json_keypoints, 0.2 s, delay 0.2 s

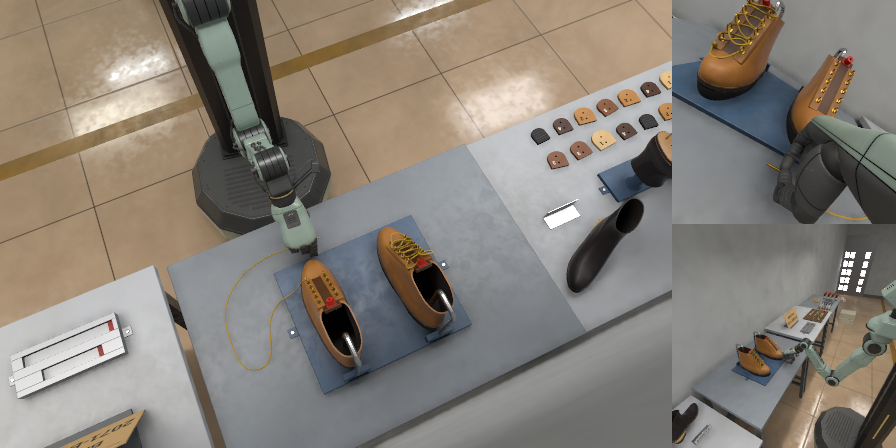R 608 119 15, 1 7 -100, 100 8 1, 0, tips 22 47 129, 25 64 131, 8 53 77, -14 51 68. Camera 1082 100 1236, -38 8 -92, 23 97 -2
{"arm": {"points": [607.2, 110.2, 134.7, 598.0, 117.9, 14.8, 617.9, 119.6, 15.1], "thumb": [22.3, 47.4, 128.5], "index": [25.0, 63.5, 130.7], "middle": [8.3, 53.3, 76.6], "ring": [-13.5, 50.5, 68.3]}}

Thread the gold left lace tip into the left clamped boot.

{"arm": {"points": [590.9, 116.7, 164.0, 604.3, 125.2, 44.6, 624.4, 127.2, 48.8], "thumb": [22.4, 49.6, 127.5], "index": [25.0, 60.7, 129.5], "middle": [8.3, 53.2, 78.6], "ring": [-13.5, 50.3, 69.5]}}
